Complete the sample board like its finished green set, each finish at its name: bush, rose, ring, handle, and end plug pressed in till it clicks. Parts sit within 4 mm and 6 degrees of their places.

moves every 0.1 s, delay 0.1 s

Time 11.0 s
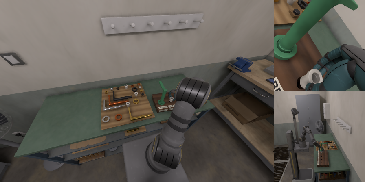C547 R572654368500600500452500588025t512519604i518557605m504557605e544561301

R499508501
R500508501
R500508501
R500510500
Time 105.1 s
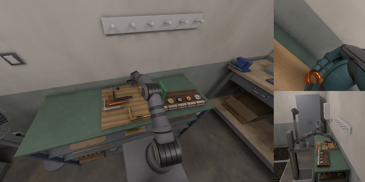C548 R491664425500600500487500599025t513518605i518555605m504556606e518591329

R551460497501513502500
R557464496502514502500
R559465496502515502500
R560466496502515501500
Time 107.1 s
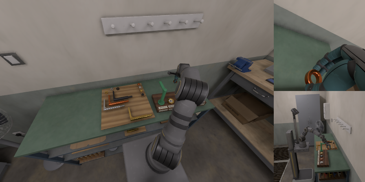C548 R585635398499600500547500588025t513518605i518555605m504556606e547564305

R549527462500512499500
R549526462500512500500
R549527463500511500500
R546528465499511500500
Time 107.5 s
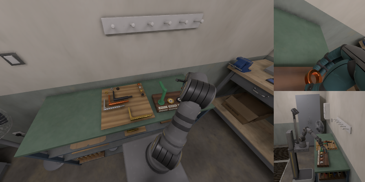C548 R601644386500600500558500581025t513518605i518555605m504556606e550564303

R540529470499510500500
R527528478
R516525487
R506517495
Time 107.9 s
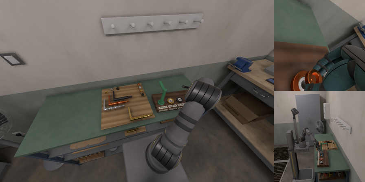C547 R613654376499600499566501575025t513518605i518555605m504556606e556566302

R502509499
hold
hold
hold
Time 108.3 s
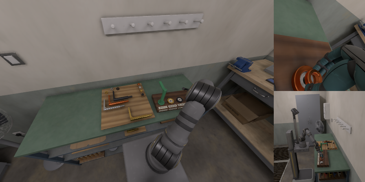C548 R614657375500600499566501575025t513518605i518555605m504556606e557568303

R500502501501500499500
R500505502502500499500
R500506501
R500506501
R499505500
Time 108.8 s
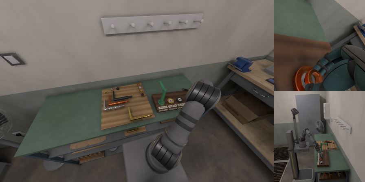C548 R615658376501600501566499575025t513518605i518555605m504556606e558568304

R499505501
hold
hold
R500501500
hold
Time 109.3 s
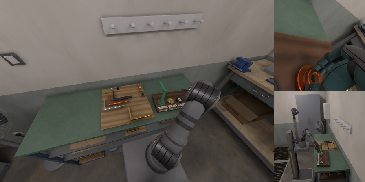C547 R614660376501600501566499575025t513518605i518555605m504556606e558569304

hold
Rt501509499i500494499m500497499
R500500500t499500500i500499500m500499500
Rt500499500i500501500m500501500
Rt500498500i500501500m500502500
Rt500498500i500502500m500502500
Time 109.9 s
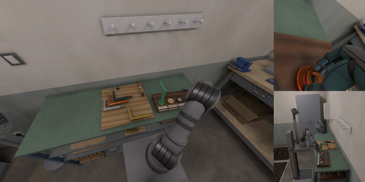C547 R614660376500600501566499575027t512516605i518556606m504557606e558569304

R500498500t500497500i500503500m500503500
R499489501t500492499i500511499m500510499
R498478502t500489499i500512499m500512499
R493468505t500494500
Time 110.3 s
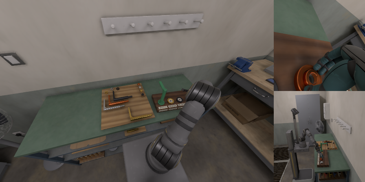C548 R614659376501600501566499575035t512513605i518561606m504561606e558568304

R486461508t500498500i500504500
R474458514t500501500m500501500
R464457519500499499500
R457457523
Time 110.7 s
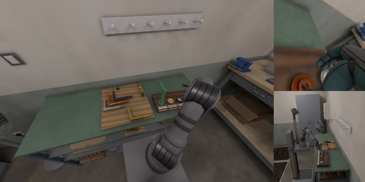C547 R610647378501600501566498575050t512507604i518570605m504570605e553564301

R454457524500499498500e474489494
R451459524
R449462522500499498500
R445466520
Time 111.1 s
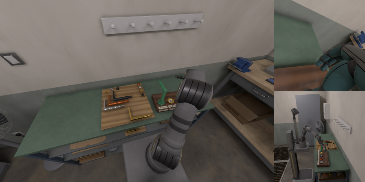C548 R596633386503600501565497576050t512508604i518570605m504570605e544560299

R442470517500499498500
R439475514
R437480512500499498500
R435484510
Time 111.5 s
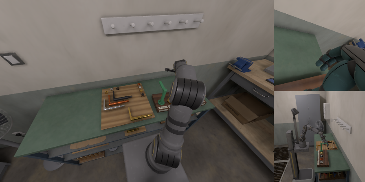C548 R577623392505600502565496576050t512508604i518570605m504570605e536557297

R434488507499499499500
R433489506499499499500
R433490505500499499500
R436491505500499498500
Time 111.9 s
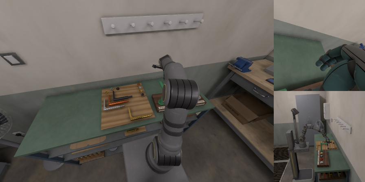C548 R556618395506600501564495577050t512508604i518570605m504570605e530556296

R440493505
R451494504
R463495503500499499500
R479497502
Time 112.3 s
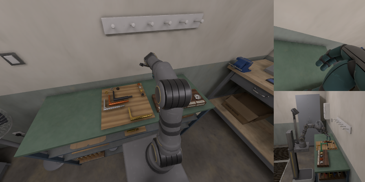C547 R536615397508600501563494577050t512508604i518570605m504570605e525557297

R490499501
hold
hold
hold
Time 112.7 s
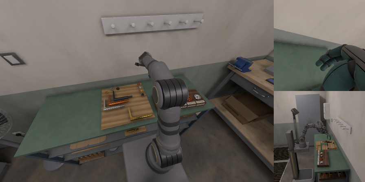C548 R530615397509600502563493578050t512508604i518570605m504570605e524557297

B500501500
B500509500
B501524499
R497499499500500500500 B501539498
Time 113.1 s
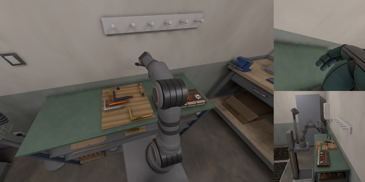C548 R529615397508600501563494578050t512508604i518570605m504570605e523557297

B501548498
B501550498
B501546498
B500535499
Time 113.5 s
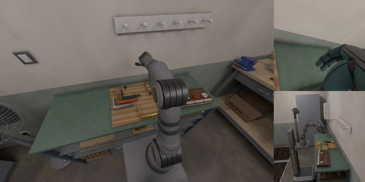C547 R526610399509600502562493578050t512508604i518570605m504570605e524553300

B500519500
hold
hold
hold
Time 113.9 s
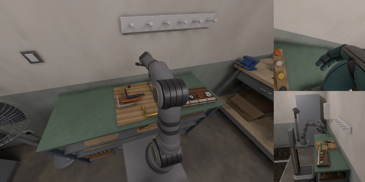C548 R531614398508600502562494578050t512508604i518570605m504570605e525557299

hold
R489501501500497501500
R477502502500494501500
R460504503499490502500
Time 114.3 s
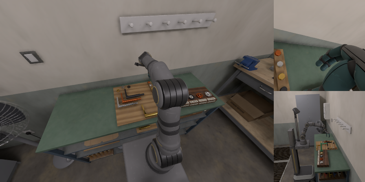C548 R528611395508600502561494579050t512508604i518570605m504570605e524554295

R447505503499487503500
R439507504499484503500
R435509504499483504500
R435513505499482504500
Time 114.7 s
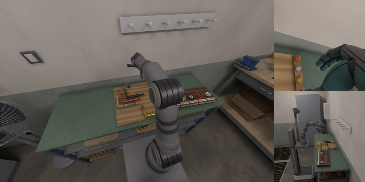C548 R511613396505600502548496587050t512508604i518570605m504570605e522555296

R435517506499483504500
R438523507499485503500
R440528508499489502500
R443534509499492501500
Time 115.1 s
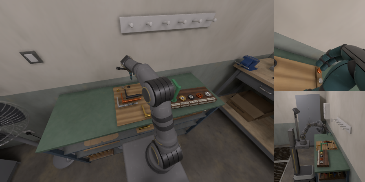C548 R489619398501600501532499595050t512508604i518570605m504570605e517558301

R445539509500494501500
R449544510500495501500
R452546511500495501500
R454548511500496501500
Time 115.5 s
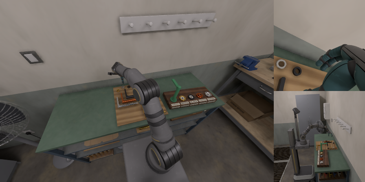C548 R471632401501600500525500597050t512508604i518570605m504570605e509566309

R455549511501496501500
R460549509501496500500
R467547508
R478540506500498500500
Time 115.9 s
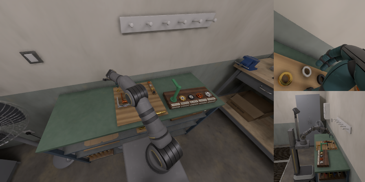C548 R457648404501600500520500598050t512508604i518570605m504570605e500580316

R488532503
R495519502501499501500
R499509501
hold
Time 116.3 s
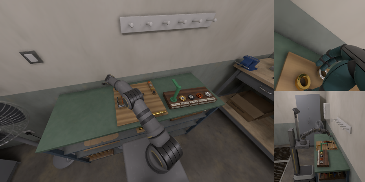C548 R452658406500600500519500598050t512508604i518570605m504570605e495590318

hold
hold
R501508500t500504500i500497500m500497500
R502516501t500506500i500495500m500495500
R502521501i500495500
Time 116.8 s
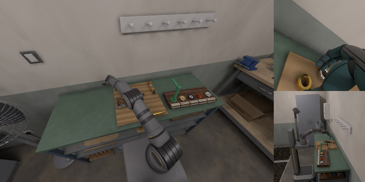C548 R452659406500600501519499598048t512508604i518570605m504570605e495591319

R502520501t500505500i500495500m500495500
R501516500t500504500i500495500m500495500
R501511500t500504500i500495500m500495500
Rt500503500i500495500m500495500
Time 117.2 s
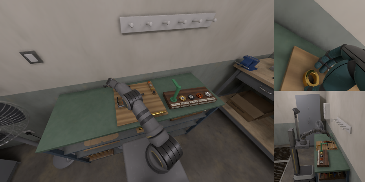C548 R452666406500600500519500598036t512515604i518563605m504563605e494594319

Rt500504500i500495500m500495500
Ri500495500m500495500
Rt500501500i500499500m500495500
Rt500502500i500498500m500499500
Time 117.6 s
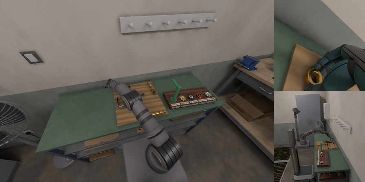C548 R452667406500600501519499598028t512517604i518558606m504558605e494595319

Rt501509498i500494498m500499499
Rt501515497i499491498m500497499
R501498500t501512498i499493498m500498499
R502488500t501512498i499492498m500496499
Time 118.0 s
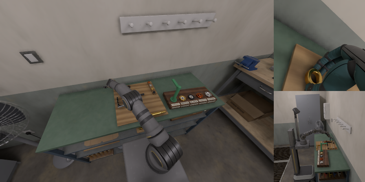C548 R452667406500600501519499598026t513519604i518557605m504557605e494595319

R505476500
R517464499
R532459497i500492498
R547460496e531451490
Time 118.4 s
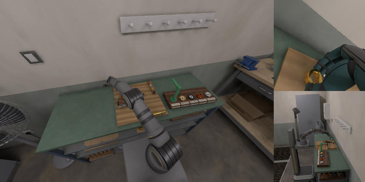C548 R455660406500600501519499598025t513519604i517557605m503557605e496590318

R558464495500501501500t501512497i500491498
R563468494t501514497i500490498
R565470493t501515496i499489497m500495498
R565471493t501516496
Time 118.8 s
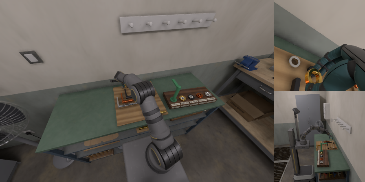C548 R473648404499600501519499598025t512519604i518557606m503557605e506574315

R565471494
R565471494500501501500i500489497
R565471494
R565471494500501501500
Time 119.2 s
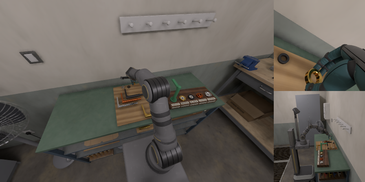C548 R495639402498600501520499598025t512519604i518557605m503556605e517563308

R565471494
R565471494
R565471494500501501500
R565471494
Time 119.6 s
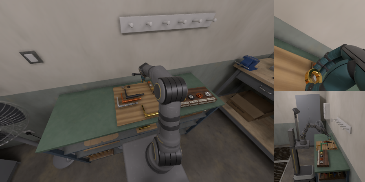C548 R516629400497600502520499598025t512519604i518557605m503556605e527557301

R565471494
R564471494
R564472494
R566475492500501501500
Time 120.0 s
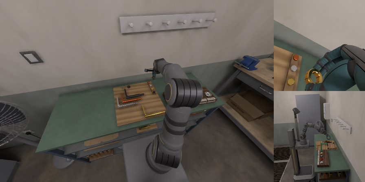C548 R537619398497600502521499598025t512519604i518557605m503556605e534554295

R566479489
R567485486500500500500
R567491482
R566499478499499498500
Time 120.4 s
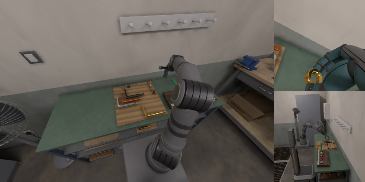C548 R559613394496600502522499598025t512519604i518557605m503556605e540553292

R564506475499499497500
R561514473499498497500
R558523472499498497500
R552534473
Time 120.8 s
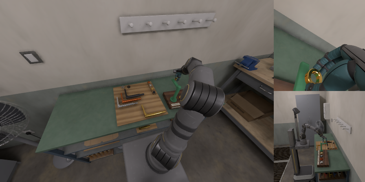C548 R580615386498600501520499598025t512519604i518557605m503556605e545553290

R545545476499499498500e526508498
R535554480
R526560484
R519561487
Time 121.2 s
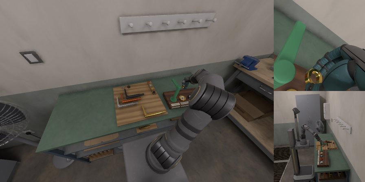C548 R595630378500600500519500598025t512519604i518557605m503556605e553556289

R514558490
R509549493
R505537496
R501522498
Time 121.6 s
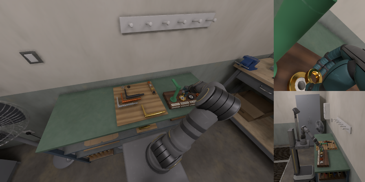C548 R600649375500600500519500598025t512519604i518557605m503556605e562561291

hold
hold
hold
hold
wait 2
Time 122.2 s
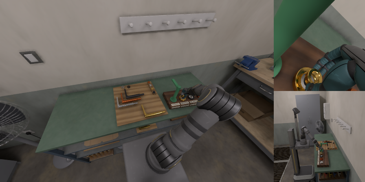C548 R600653374501600500519500598025t512519604i518557605m503556605e565563292

R499500500
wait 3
R501503500500500502500
R503505499501500504500
R503507499
R502506500
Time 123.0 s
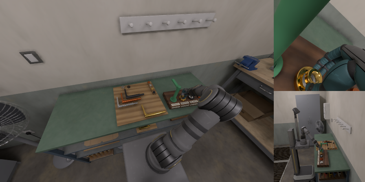C548 R600654374498600501519500598025t512519604i518557605m503556605e566563291

R500505501
R500505500
R500504500
hold
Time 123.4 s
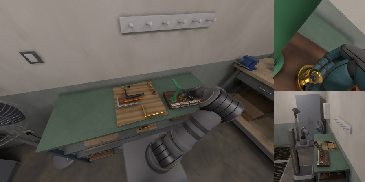C548 R601656374497600501519499598025t512519604i518557605m503556605e568565291

hold
Rt501512497i499491497m501497499
R500500500t500504499i500497499m500499499
Rt500499500i500501500m500501500
Rt500499500i500501500
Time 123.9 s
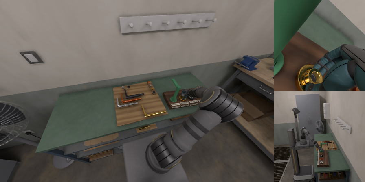C548 R601656374497600501519499598026t512518604i518558605m503557605e568565291

Rt500498500i500502500m500502500
R499498501t500498500i500502500m500503500
R499489501t500494500i500507500m500507500
R499478502t500490500i500511500m500511500
R497466504t501493500
